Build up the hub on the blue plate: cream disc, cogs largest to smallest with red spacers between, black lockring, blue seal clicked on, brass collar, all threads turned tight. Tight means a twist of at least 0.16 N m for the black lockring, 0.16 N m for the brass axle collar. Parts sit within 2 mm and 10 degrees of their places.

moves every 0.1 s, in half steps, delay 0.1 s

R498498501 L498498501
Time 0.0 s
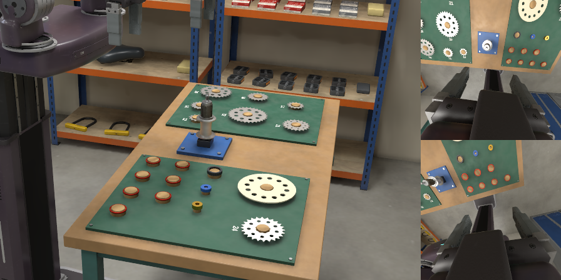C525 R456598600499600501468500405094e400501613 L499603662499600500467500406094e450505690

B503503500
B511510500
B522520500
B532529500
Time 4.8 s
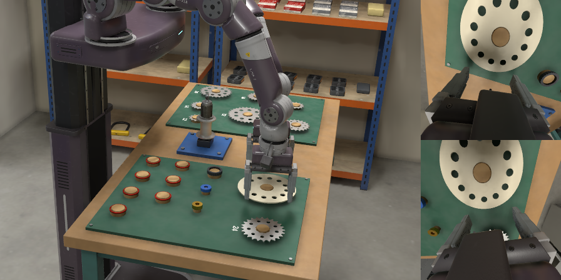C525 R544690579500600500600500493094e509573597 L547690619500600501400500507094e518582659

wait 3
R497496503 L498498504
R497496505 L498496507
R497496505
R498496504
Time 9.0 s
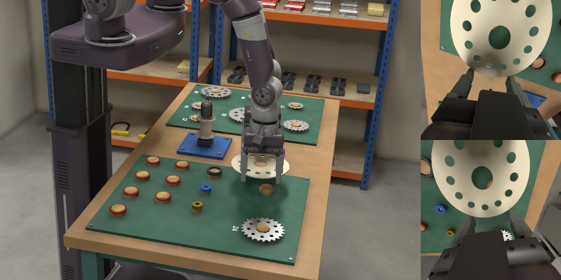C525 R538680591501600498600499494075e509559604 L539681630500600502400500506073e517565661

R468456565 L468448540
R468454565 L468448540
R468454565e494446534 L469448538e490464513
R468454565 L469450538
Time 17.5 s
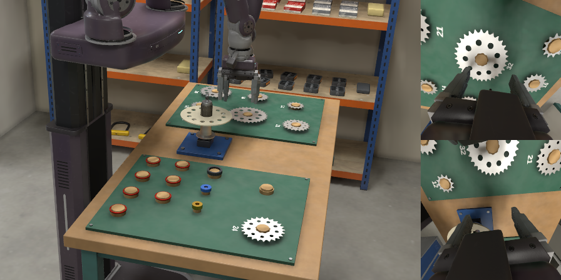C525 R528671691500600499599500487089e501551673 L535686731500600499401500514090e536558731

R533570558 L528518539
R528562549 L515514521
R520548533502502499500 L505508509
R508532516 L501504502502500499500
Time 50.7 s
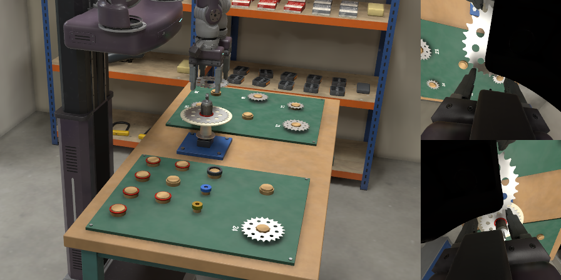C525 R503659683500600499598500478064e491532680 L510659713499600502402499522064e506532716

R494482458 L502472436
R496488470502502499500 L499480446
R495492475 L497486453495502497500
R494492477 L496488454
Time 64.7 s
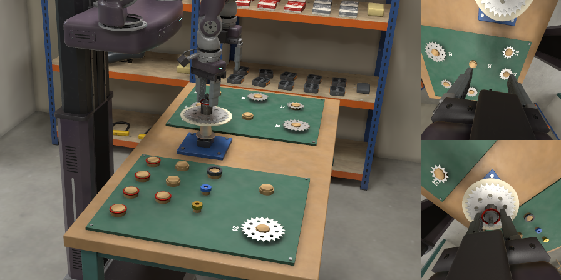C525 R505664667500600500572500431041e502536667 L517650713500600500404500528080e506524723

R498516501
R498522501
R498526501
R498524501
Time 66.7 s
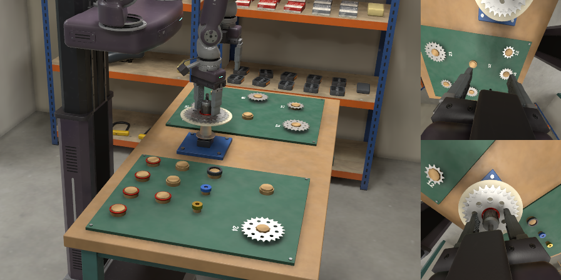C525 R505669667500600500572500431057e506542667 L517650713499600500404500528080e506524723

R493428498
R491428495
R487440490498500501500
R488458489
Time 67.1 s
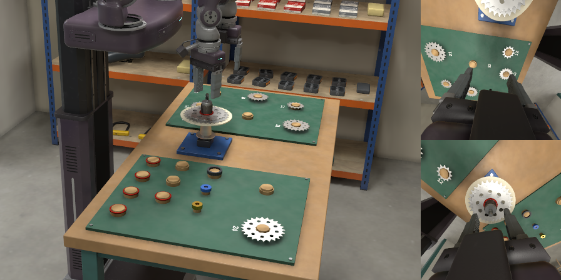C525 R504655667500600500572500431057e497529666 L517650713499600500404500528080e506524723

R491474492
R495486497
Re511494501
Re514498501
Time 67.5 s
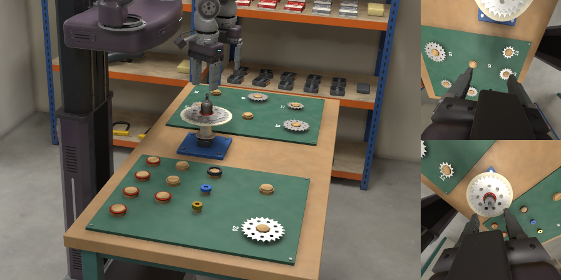C525 R503650665500600500572500431057e492523665 L517650713500600500404500528080e506524723

hold
hold
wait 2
R497500503
R497500503
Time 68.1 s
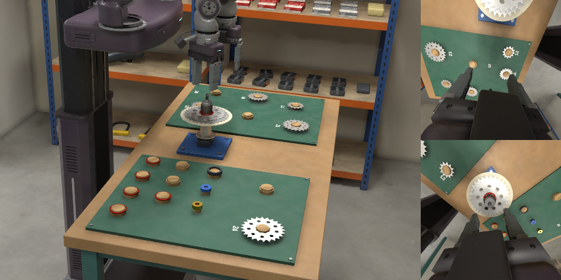C525 R503650665500600500572500431057e494523665 L517650713500600500404500528080e506524723

hold
hold
Re487500500 Le502500499
B501494499
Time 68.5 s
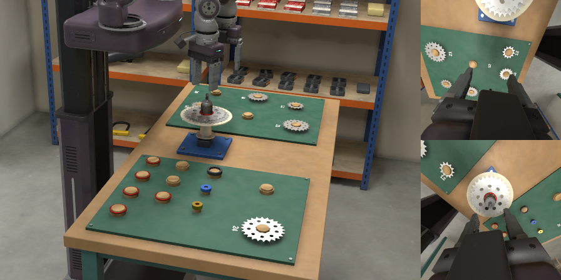C525 R503650665500600500572500431057e493523665 L517650713500600500404500528080e507524723

B502485498
B503473496
R497500490502500499500 L497498490502500499500 B505462494
B506453493
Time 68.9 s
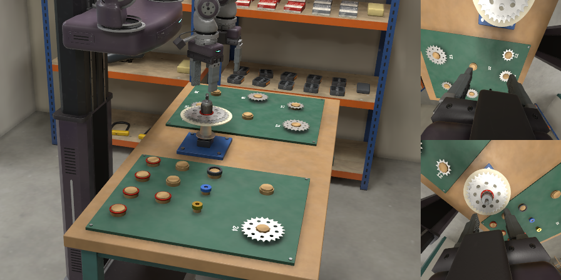C525 R502650658500600499572500430057e490523654 L516650706499600499404500529080e505524711

B507446492
B508439491
B508436490
B508434490
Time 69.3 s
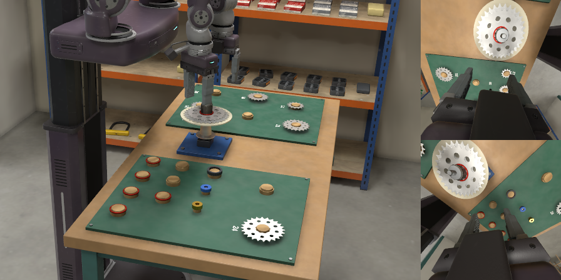C525 R498650635500600500570500429057e487523635 L513650683500600500405500531080e503524692

B508434490
B509435490
B508439490
L500500503 B507445491
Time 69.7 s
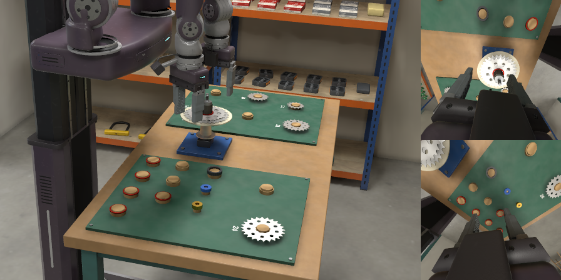C525 R492650605500600500568500427057e481523606 L508650652500600500406500534080e499524662

B506454493
B505462495
B503472496
B502483497
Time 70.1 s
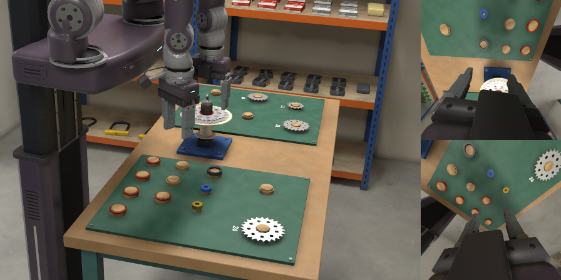C525 R487650583500600500566500425057e476523584 L505650630500600500407500536080e496524640

hold
hold
hold
hold
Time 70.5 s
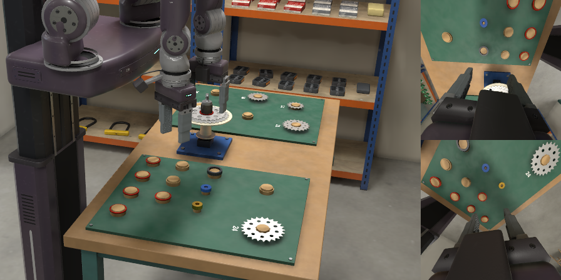C525 R486650579500600500566500425057e475523580 L504650626500600500407500537080e495524636

hold
hold
hold
hold
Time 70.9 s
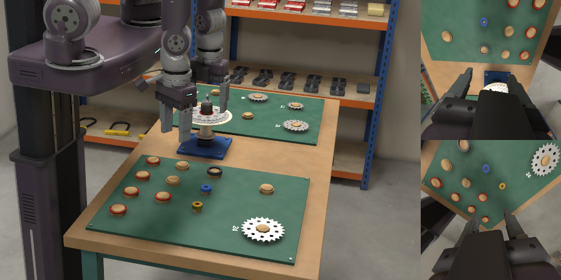C525 R486650579500600500566500425057e475523580 L504650626500600500407500537080e495524636

R498498504
hold
R498498501500500500511 L498498501500500500488
R508504494500496500500 L502504490500498500500
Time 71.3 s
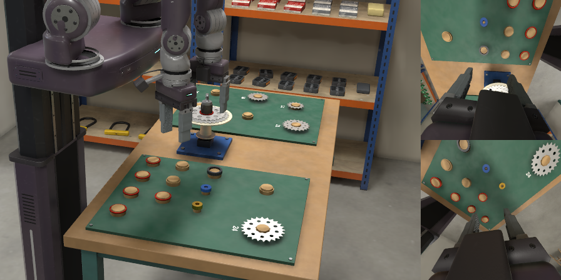C525 R486650579500600500566500425057e475523580 L504650626500600500407500537080e495524636

R518514485500488500500 L509514477500494500500
R537528469500478500500 L521526459500488500500
R557538456500470500500 L531536440499484498500
R567544447500464500500 L538544427499482498500
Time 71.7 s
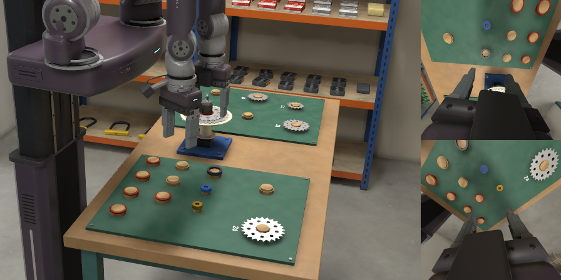C525 R490653576500600500572500431068e480526577 L506653621500600500405500532068e497528632

R573548444500462500500 L540550420500478500500
R575548443500460497500 L542550419500478500500
R575548443500460497500 L539548418499478498500
R572548443499460498500 L539548418499478498500
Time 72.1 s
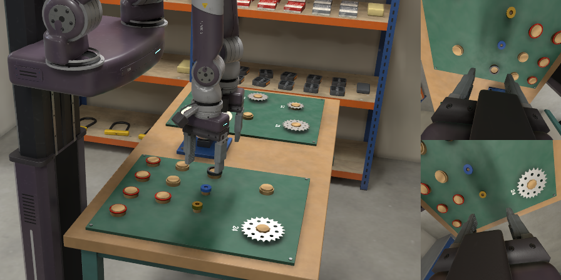C525 R506664564500600500588500453068e492537568 L515664605500600501402499518068e501540622

R571548444499460498500 L540550420499478498500
R573548444499460498500 L541550421497478500500
R573548444499460498500 L542550419496478498500
R573548444499460498500e503588479 L542548419497478497500e506550482
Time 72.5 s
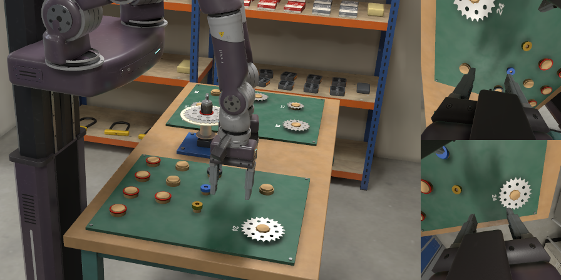C525 R523676551499600501599501484068e499555558 L525676585499600501400499500068e504561612

R573548444499462498500 L541548421499478498500
R564542452497464497500 L535546432500480500500
R553536461497470497500 L530538442497484500500
R535526473499480498500 L519526461496490498500
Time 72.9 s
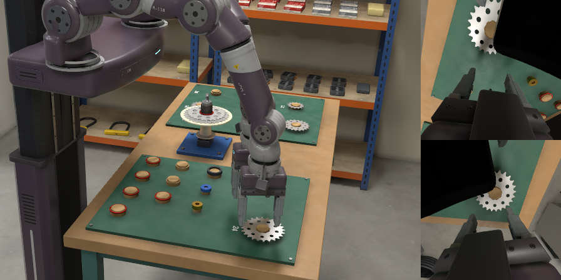C525 R536686541499600501600501509068e499570555 L532686571500600502401500486068e506576608

R518518487499490498500 L512518480496494498500
R509510498 L505510491
R503506500499498498500 L500504497
L500500500
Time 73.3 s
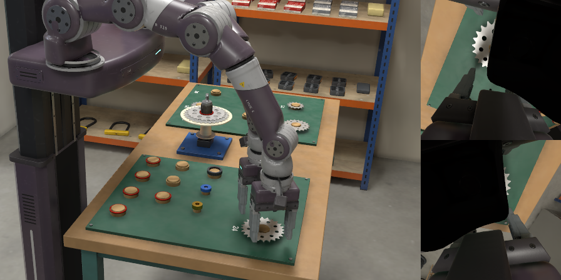C525 R541691537500600501598500519068e500578553 L536690565500600500402500481068e505587608

L500500503500500500500
hold
hold
hold
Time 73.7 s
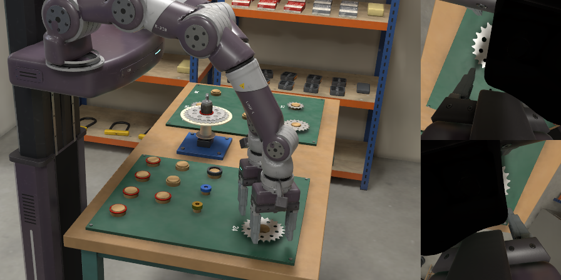C525 R542691537500600500598500519068e500579553 L536691565500600500402500481068e505588608

hold
R498510507 L495510504
R495520509 L492520506
R496524508 L492522506
R499518506 L497518503
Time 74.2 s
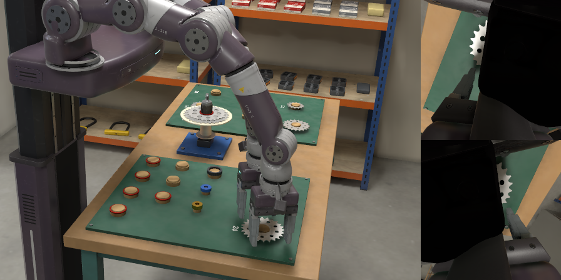C525 R541694538500600500598500519068e500581554 L535694565500600500402500481068e505590608

R498510507 L498510501
R498500507 L500500497
R496496508 L499498496
R496496508 L499498496
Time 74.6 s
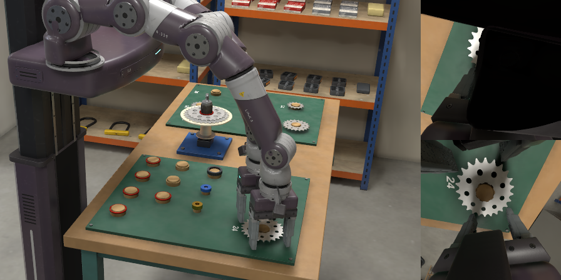C525 R541696539500600500598500519068e501583554 L535696564500600500402500481068e504593608

hold
R498498504
hold
R498498504500500500480 L498498504500498500480
hold
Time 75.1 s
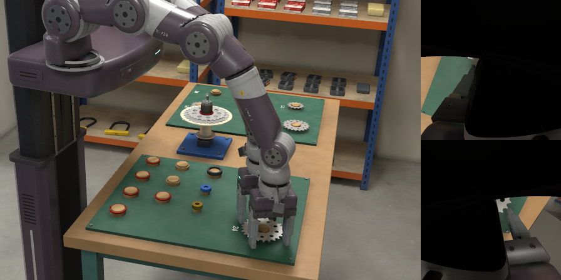C525 R541696539500600500598500519068e501583555 L535696564500600500402500481068e504595608

hold
L501492492496502498500
hold
hold
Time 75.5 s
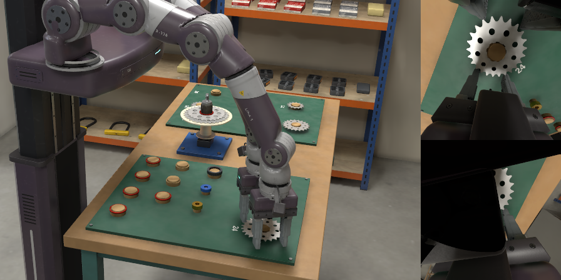C525 R542696538501600499598499519051e501583554 L535696565500600502402500480051e504594608

R495498509501502502507
hold
hold
R496500511
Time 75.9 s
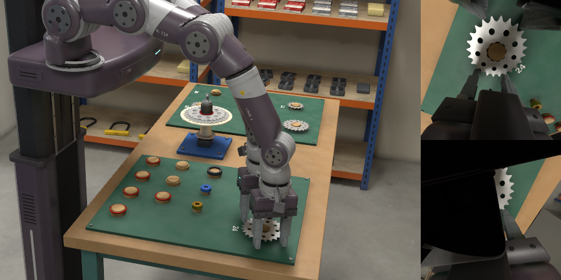C525 R541696538500600499598500519051e501583555 L535696565500600502402500480050e504594608

hold
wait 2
R495484512 L500478490
R494468515 L499464493
R490460526 L498452504496504498500
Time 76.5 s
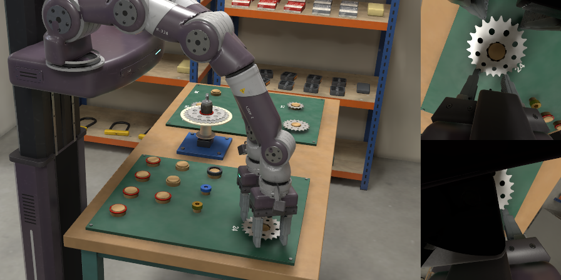C525 R541694538501600498598500519051e501581555 L535695565500600502402500480050e504593608

R485458541504504502500 L494450521
R480464558504506502500 L489456537496506498500
R477470569503508500500 L487464547496508498500
R475474573503508500500 L487468553497508500500
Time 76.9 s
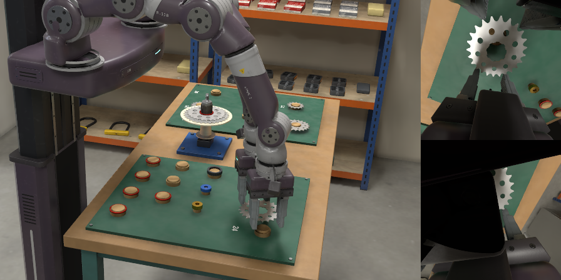C525 R538686547501600498599499516051e501569560 L533686574500600502401500483050e506574609

R478476573504508502500 L487468553497508500500
R478476573504508502500 L487468553497508500500
R478476573504508502500 L485470551496508498500
R478474573503508500500 L485470551496508498500
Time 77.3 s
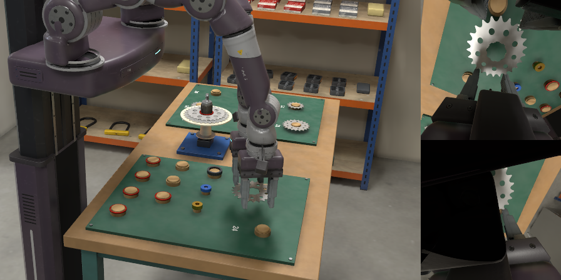C525 R534681558500600499599500511051e501563566 L530681586500600502401500487050e508565612

R478474573503508500500 L485470551497510500500
R479474572503508500500 L488470551497510500500
R480476573504508499500 L488470551497508500500
R480474573504508499500 L485470551497508500500
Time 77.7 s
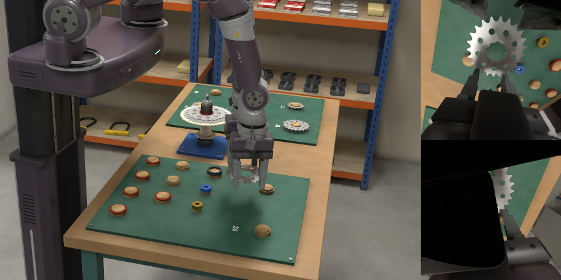C525 R530677571500600498600500506051e500556574 L527676599500600501400500493050e509555617

R479474572503508500500 L485472551497510500500
R480474573504508499500 L487472550497510500500
R480474573504508499500 L485472551497508500500
R482472572504508499500 L487472550496508498500
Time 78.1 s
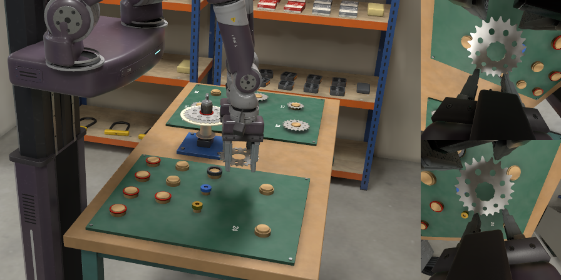C525 R524671586500600498600500501050e497548586 L523670614500600501400500498050e511545625

R482472572504508499500 L487474550497508500500
R482474572504508499500 L485474551497508500500
R482474572503508497500 L485474551499510498500
R482472572503508497500 L485474551499510498500
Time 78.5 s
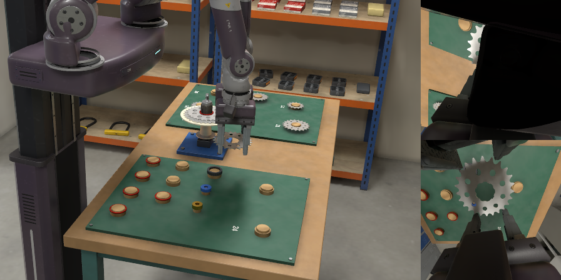C525 R520666599499600498600501496051e493544595 L521666626500600500400500503050e512539633

R483472574506506498500 L487474553499508498500
R483472574506506498500 L485474554499508498500
R483472574505506496500 L484476552499508498500
R483472574505506496500 L482476554499508498500
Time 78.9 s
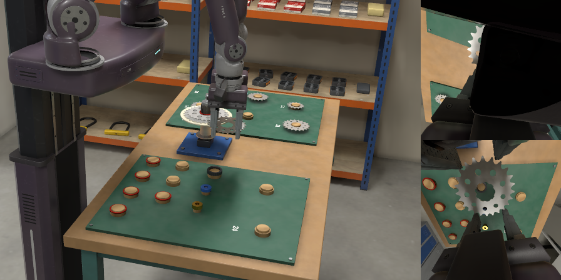C525 R516662610499600498600501491050e490540601 L518661637500600500400500508050e513534640

R483472574506506498500 L484476555499508498500
R483472574506508498500 L482476554500508500500
R483472574506508498500 L482476554498508501500
R484474575505506496500 L484478555498508501500
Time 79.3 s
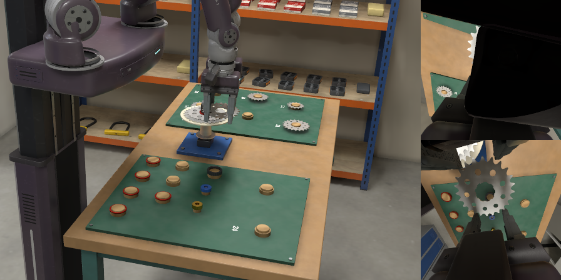C525 R511656625499600498599501486050e483536611 L515655652500600500401500514050e513528652

R484476575505506496500 L482482557500508500500
R483480577506506498500 L480486558500508500500
R483486577507508496500 L480490558498508501500
R484492578506508495500 L480496558498508501500
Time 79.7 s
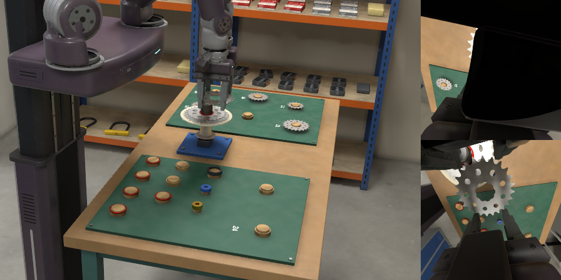C525 R507653636498600497598501481050e479535617 L512653664501600500402501518050e512525662

R484496578505508496500 L478500558500506503500
R484498575506506498500 L478504555500506503500
R487502568507506496500 L478508549500508503500
R491508549 L482512531
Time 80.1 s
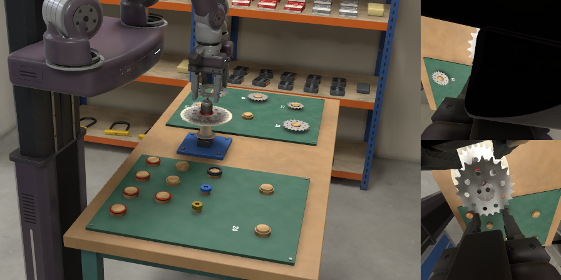C525 R502654651499600497597501476050e475537626 L509653678501600500403501524049e513526679

R497510531 L485516513
R503506516 Le377516490
R505498512 L492504494e372508484
Le370504481
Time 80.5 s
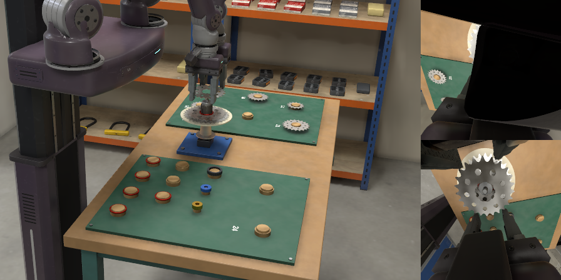C525 R501657654499600498597501475050e475539628 L508656681501600500403501524049e515528681

Le370504481
R505494512 Le368504482
R502492512505500496500 Le402510488
Le466508497
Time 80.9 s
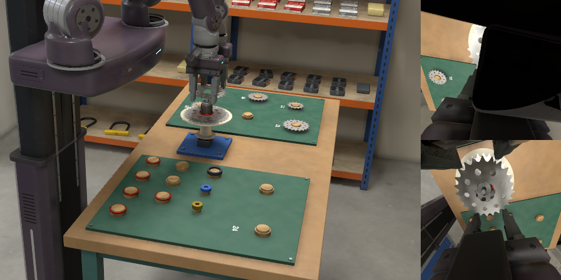C525 R502657654499600498597500475050e475539628 L509655680500600500403500525049e503528679

Le510500502
Le515500503
Le515500503
hold
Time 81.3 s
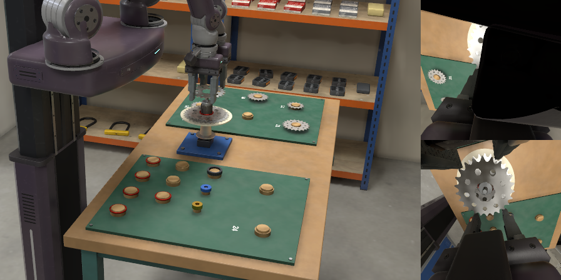C525 R501657654499600498597500475050e475539628 L509655681500600500403500524049e497529679

hold
hold
hold
hold
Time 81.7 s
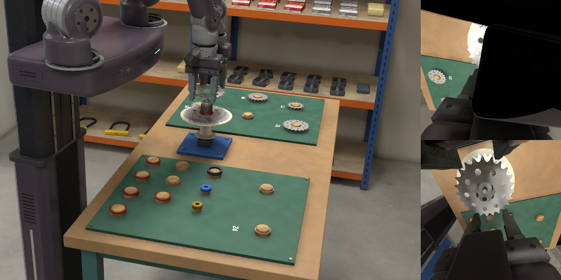C525 R501656654500600498597500475050e475539628 L508655681500600500403500524049e496529679

hold
hold
hold
R500494510502504499500 L491502492497504500500
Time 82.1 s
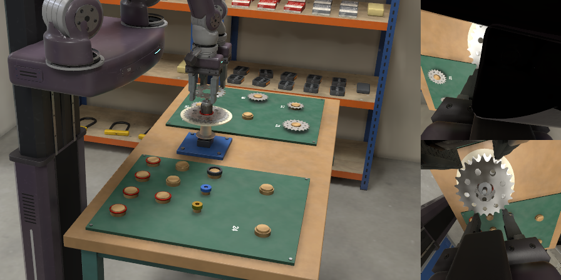C525 R501657654499600498597500475050e475539628 L509655681500600500403500524049e497529679

R500492510502506499500 L491504492494508499500
R500492510499508498500 L494506492491510502500
R502492512499510498500 L495506491491510502500
R500492510500508497500 L492504491494508502500
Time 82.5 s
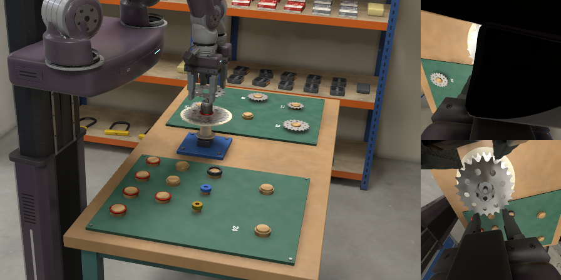C525 R500656654498600495596500470050e474539629 L509656681500600497404501529049e504528681

R500494510500506497500 L490502491494506502500
R500504510 L488510492
R503516510 L489522493
R506520511 L489528493
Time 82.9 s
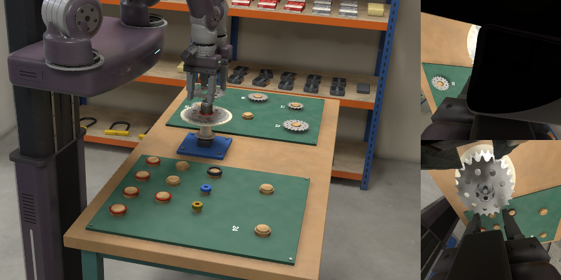C525 R499657654498600493594500467050e474540630 L509657680500600495405502532049e508530683

R506520511 L489526493
R506516511 L489520493
R506510511 L489514493
R506508511 L489512493
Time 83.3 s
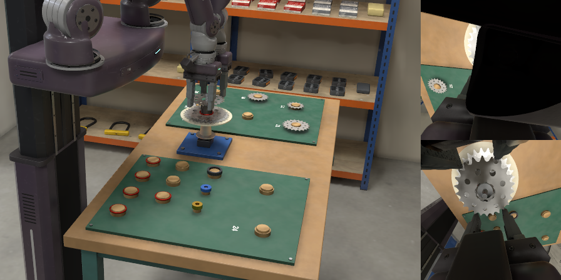C525 R500663654498600492595500467050e476545632 L509663680500600495405502532049e510535684

R506508511 L489512493
R506508511 L489514493
R506508511 L489514493
R505510512 L489516493
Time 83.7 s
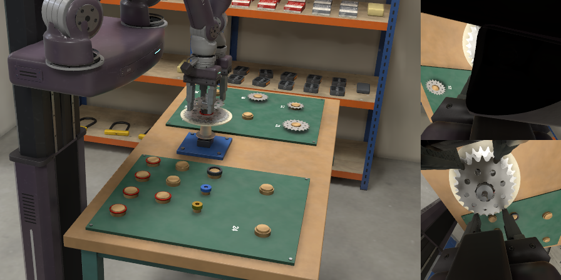C525 R500665654498600492595500467050e476547633 L509666680500600495405502532049e512538684

R505512512 L489518493
R506514511 L489520493
R506514511 L491518492
R506510511 L491514492
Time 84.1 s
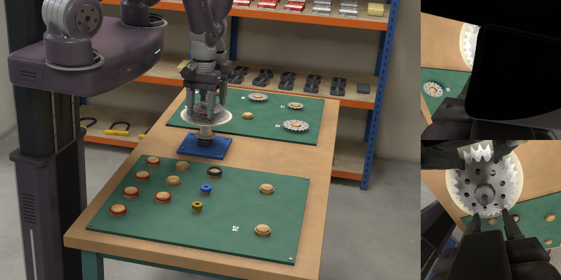C525 R500669654498600492595500467050e477549633 L509669680500600495405502532049e513541684

R506502511 L489508493
R505498509 L492504496
R502496506507500496516 L492502499501502502517
R500496500510500497500 L495502507506502501500
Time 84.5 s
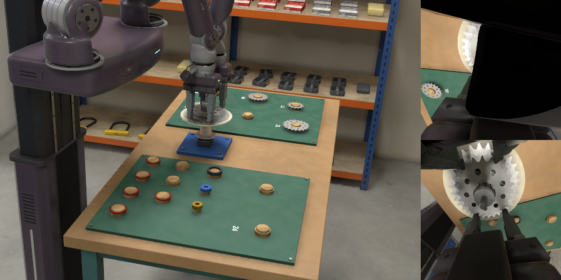C525 R500670654498600493595499467055e478551634 L509671680500600495405501532051e514544684

R495496491512500498500 L502500514509500498500
R495498491 L502498512507500499500
L498498504
hold
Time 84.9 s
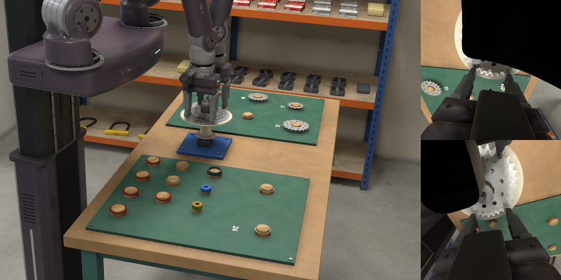C525 R500670653500600500594500467066e478549632 L509671682500600499405500533066e512544683

hold
hold
hold
R497498497 L497498497
R498498494 L498498494
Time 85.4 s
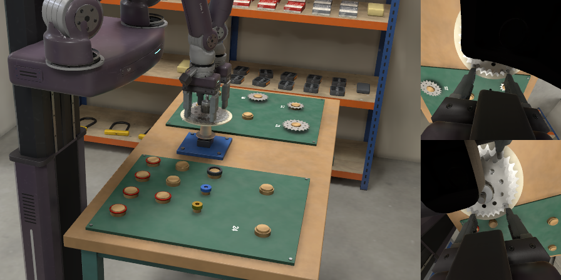C525 R500670654500600500594500467066e478549632 L509671682500600499406500533066e512544683

hold
R497498497
hold
hold
R497484500502500499500 L497482500
